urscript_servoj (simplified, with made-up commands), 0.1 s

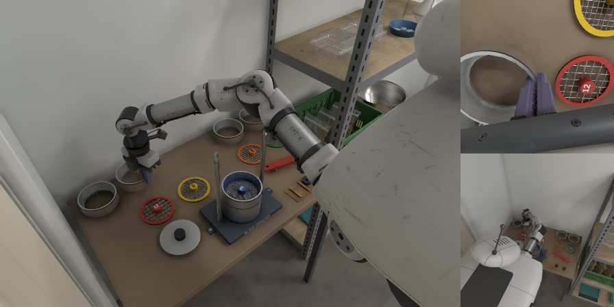R joints 13 106 -120 70 -62 69 -61, 838 180 56, -2 0 -100, -95 -32 2, 3. Torso joints 676. Base. Camera 120 394 809, 58 -44 -68, -62 -79 -2
servoj([0.2336, 1.8449, -2.0984, 1.2303, -1.0900, 1.2074, -1.0723])
rq_move(247)
set_torso([0.676])
set_base([0.000, 0.000, 0.0000])

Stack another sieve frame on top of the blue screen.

servoj([0.2858, 1.9222, -2.0545, 1.3016, -1.0616, 1.2443, -1.0602])
rq_move(254)
set_base([0.000, 0.000, -0.0001])
